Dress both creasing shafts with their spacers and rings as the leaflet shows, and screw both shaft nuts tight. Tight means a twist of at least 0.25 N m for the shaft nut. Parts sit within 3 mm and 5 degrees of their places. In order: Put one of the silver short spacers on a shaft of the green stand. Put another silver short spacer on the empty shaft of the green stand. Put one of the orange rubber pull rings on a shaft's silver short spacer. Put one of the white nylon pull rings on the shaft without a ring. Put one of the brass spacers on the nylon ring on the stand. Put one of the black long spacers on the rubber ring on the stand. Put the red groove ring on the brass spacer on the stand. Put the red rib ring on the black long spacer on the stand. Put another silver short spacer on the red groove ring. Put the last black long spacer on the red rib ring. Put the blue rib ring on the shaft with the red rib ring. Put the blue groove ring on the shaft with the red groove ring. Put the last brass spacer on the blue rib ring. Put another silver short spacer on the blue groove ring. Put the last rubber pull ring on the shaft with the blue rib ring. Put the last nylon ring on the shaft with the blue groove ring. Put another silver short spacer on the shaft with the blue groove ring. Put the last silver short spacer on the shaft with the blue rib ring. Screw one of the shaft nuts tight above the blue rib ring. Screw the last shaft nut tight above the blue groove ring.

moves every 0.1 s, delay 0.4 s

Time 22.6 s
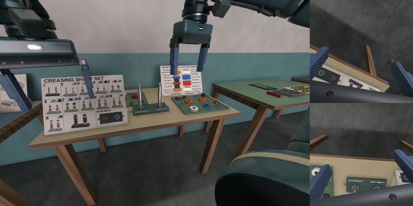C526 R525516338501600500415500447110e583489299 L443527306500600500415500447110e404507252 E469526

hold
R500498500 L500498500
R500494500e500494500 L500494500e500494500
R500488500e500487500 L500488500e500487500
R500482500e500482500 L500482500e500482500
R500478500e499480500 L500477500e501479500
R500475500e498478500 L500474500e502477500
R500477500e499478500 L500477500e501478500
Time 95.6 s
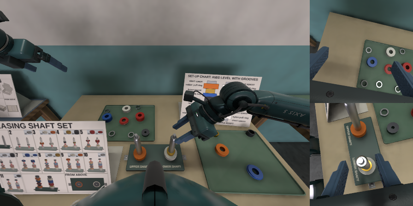C541 R518580302441581501502500600048e622545275 L396543348500579562600500501110e367528250 E500541

R548513521500513500500
R548514522500513500500
R547515523500513499500
R547516524500514499500
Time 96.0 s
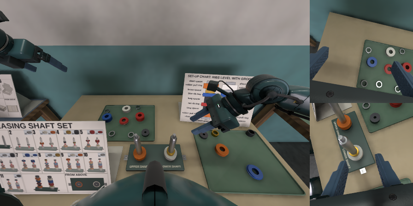C541 R538581310442581511518500598048e630544257 L395543348500579562600500501110e367528250 E500541

R547517523500515499500
R547517523500517500500
R546516523500518500500
R546516521500518499500
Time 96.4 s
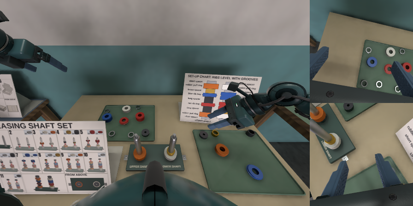C541 R558587320445581522537500593048e633542247 L395543348500579562600500501110e367528250 E500541

R545516519500518499500
R544515517500518500500
R544514515501518500500
R545513512501518499500
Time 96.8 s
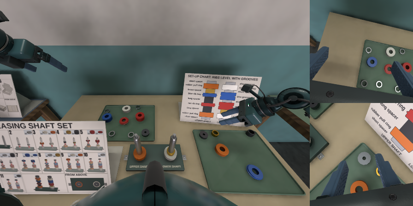C541 R578594331452581535559500580048e634541242 L395543348500579562600500501110e367528250 E500541

R545512508500518499500
R546512504500518500500
R548511500500518500500
R548512496500518499500
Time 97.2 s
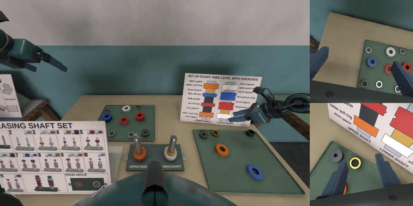C541 R597601338463581546579500562048e634541240 L395543348499579562600500501110e367528250 E500541

R547513492500517499500
R540516491500514500500
R528518492500511500500
R515516495500507500500
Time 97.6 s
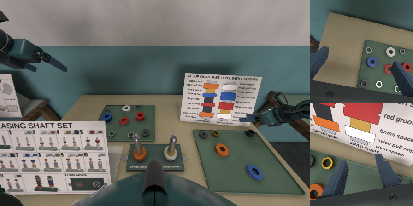C541 R618606339477581554592501538048e634540237 L395543348500579562600500501110e367528250 E500541

R506507498
R501502499500501499500
hold
hold
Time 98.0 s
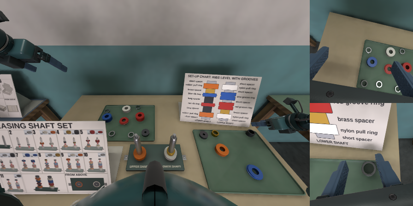C541 R633613336488581557598500520048e634539236 L395543348499579562600500501110e367528250 E500541

hold
R499513502
R498526504
R498532503
